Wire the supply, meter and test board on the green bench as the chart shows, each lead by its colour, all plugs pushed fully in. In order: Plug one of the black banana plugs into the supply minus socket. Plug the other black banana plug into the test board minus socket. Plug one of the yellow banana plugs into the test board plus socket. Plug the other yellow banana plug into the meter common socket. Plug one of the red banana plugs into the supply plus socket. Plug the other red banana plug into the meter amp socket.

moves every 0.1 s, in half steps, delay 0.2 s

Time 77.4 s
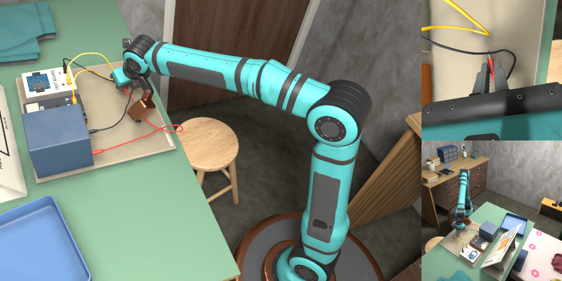C551 R464740485468589532581508558010

R462462443444574564500
R456468445438574563500
R453470447435572561500
R450472447428570558500
R449472445424566556500
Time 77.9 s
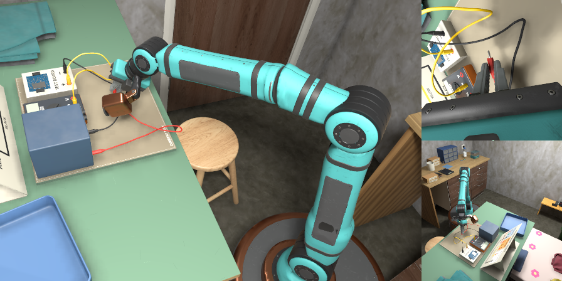C551 R456732474446581521583556497010

R449470445420562553500
R448468443416560551500
R448468443411558547500
R449470442407554545500
R451474444404548540500
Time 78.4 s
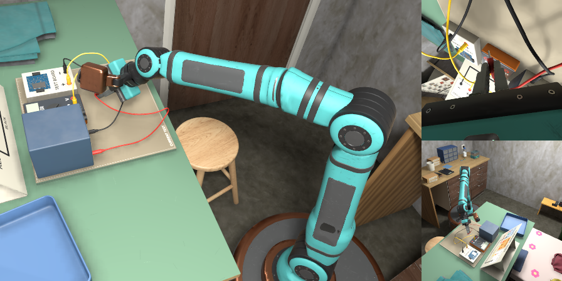C551 R446727462425566508543558431010

R453482447405542537500
R459504457417534531500
R471524467438524522500
R482528481463514513500
R492522488
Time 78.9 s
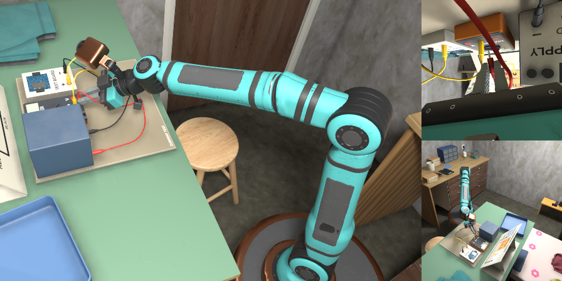C551 R436725453412547497508508401010

hold
hold
hold
hold
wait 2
R502498499
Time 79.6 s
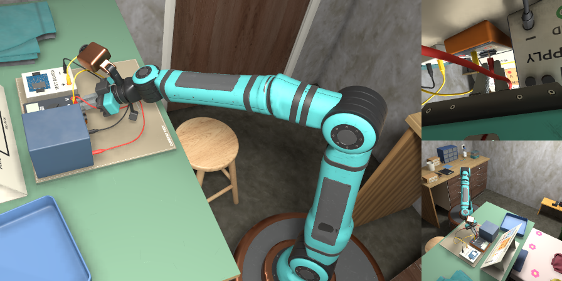C551 R435729451411545495505500400010

R503502498
R503504498
R503508498
R502508499
R502510499
R502510499
R502512499
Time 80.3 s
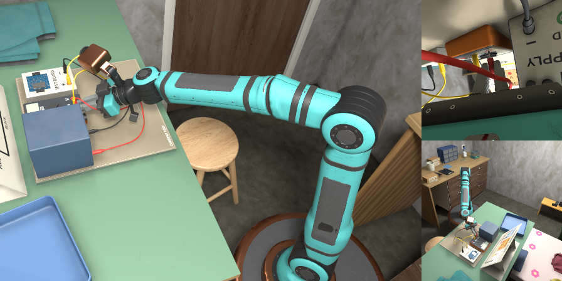C551 R435730451411545495505500400010

R502514499500500500500
R502516499
R502514499
R502516499
R502520499
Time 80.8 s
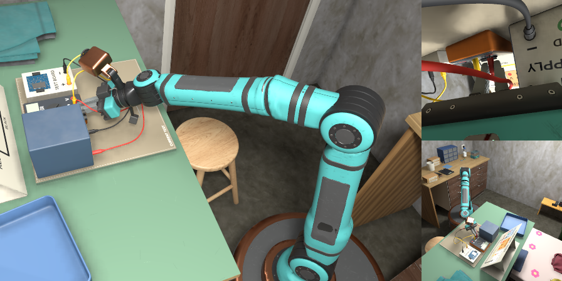C551 R435732451410543495505500400010

R502522499
R502516499
R502498499500500500500
R502498499501500497500
hold
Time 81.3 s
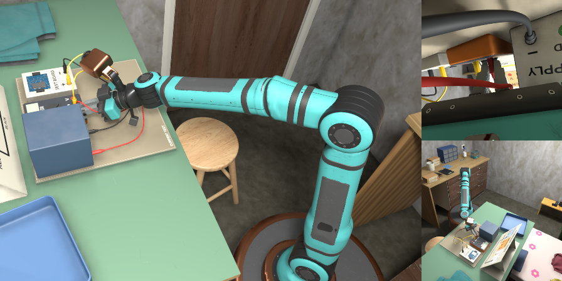C551 R435733451409542495505500400010

hold
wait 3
R502496499501500497500
R502494499
R502492499
hold
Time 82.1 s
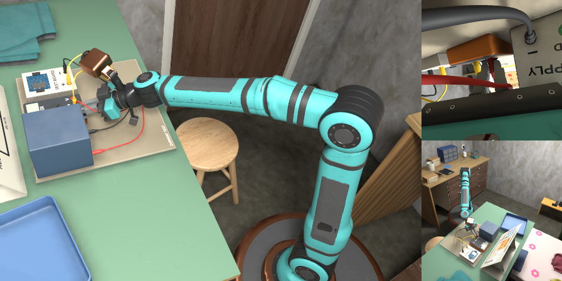C551 R435733451410544495505500400010

hold
hold
R502496499500500500500
hold
hold
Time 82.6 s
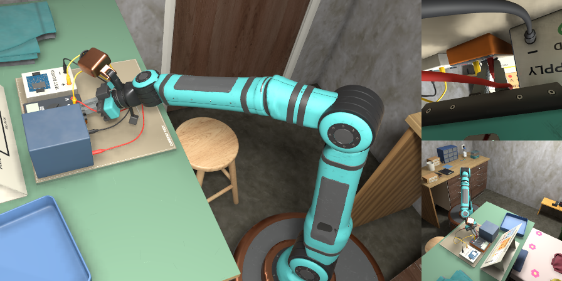C551 R435733451411545495506500400010

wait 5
R502498499500500500512
hold
hold
hold
R503496498
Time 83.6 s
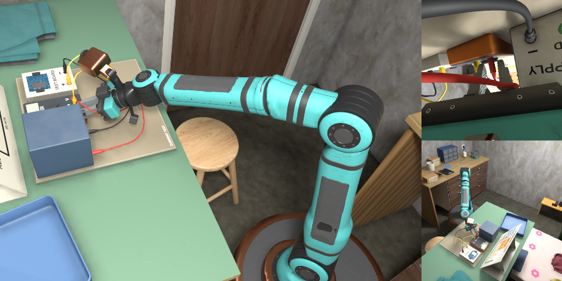C551 R435733451411545495506500400022

R513488498501500502500
R528480498
R546472501
R563464501
R591452507
R616438512500500500528
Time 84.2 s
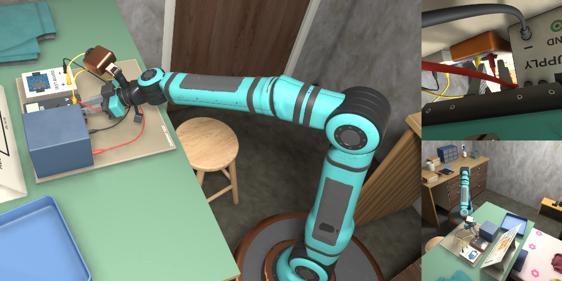C551 R441730452411545495506500400022

R626424527
R620418543
R597414565
R574418578
R549432573
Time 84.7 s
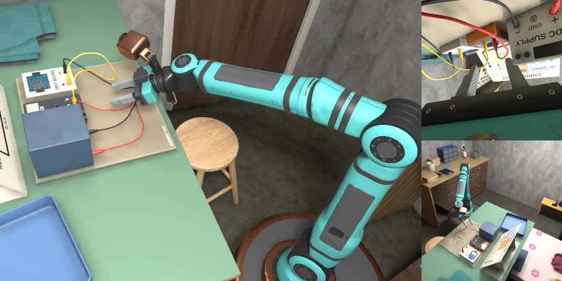C551 R464715458410544495506500400050

R532452555
R517472529
hold
hold
hold
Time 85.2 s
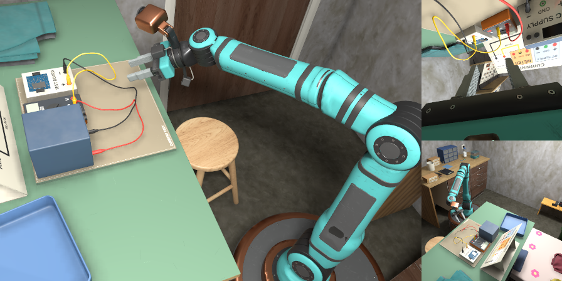C551 R471706469411545495506500400050

hold
hold
hold
hold
hold
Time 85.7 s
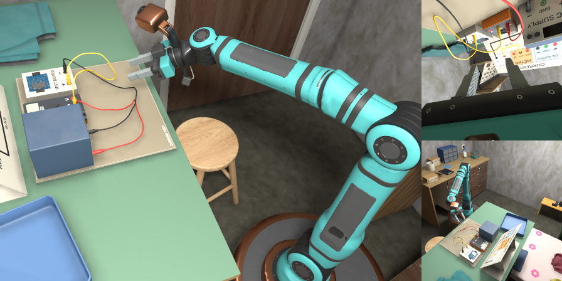C551 R471706469411545495506500400050

hold
hold
hold
hold
hold
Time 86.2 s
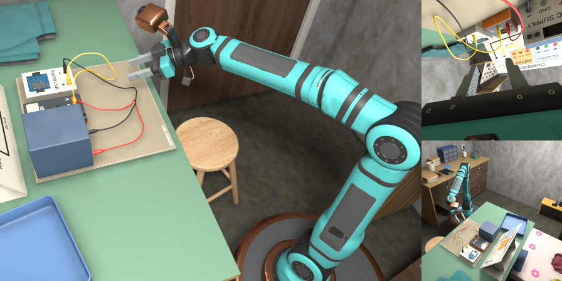C551 R471706469411545495506500400050

done
